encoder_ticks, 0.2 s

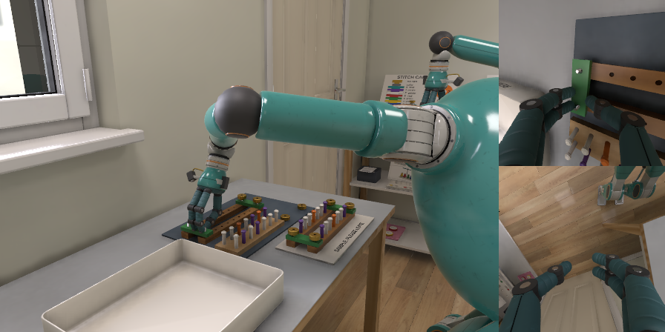R joints 131 113 -73 127 120 -104 -43, 347 -348 245, 0 0 -100, 0 100 0, 30, tips 0 -24 145, 12 23 147, -12 23 147. L joints 108 92 -93 102 -97 90 -34, 468 480 41, -13 39 -91, 32 -85 -42, 14, tips 0 13 143, 12 -17 147, -12 -18 147. Torso joints 358. Base. Camera -333 922 445, 78 -57 -27, -60 -80 -2
3537,3330,1219,3493,3409,868,1562,30,0,-24,145,12,23,147,-12,23,147,3281,3097,990,3212,942,3070,1660,14,0,13,143,12,-17,147,-12,-18,147,358,0,0,2048

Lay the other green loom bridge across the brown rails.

3537,3329,1219,3493,3409,868,1563,30,0,-24,145,12,23,146,-12,23,146,3281,3098,990,3212,942,3070,1658,16,0,15,143,12,-18,147,-12,-19,147,358,0,0,2048
